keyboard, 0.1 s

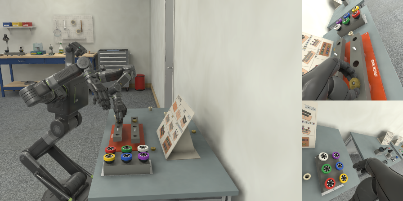R -256 385 1346, 0 100 0, 72 1 -70, 96, tips 15 -12 123, 21 106 124, 4 106 125, -13 107 122, -28 104 102. L -222 614 1744, 0 100 1, -42 -1 91, 21, tips 14 -29 124, 24 -65 125, 6 -65 125, -10 -43 56, -22 -42 51. Base. Camera 706, 0 26 97, 100 1 0

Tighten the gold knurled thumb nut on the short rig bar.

L> r1 e7 x15
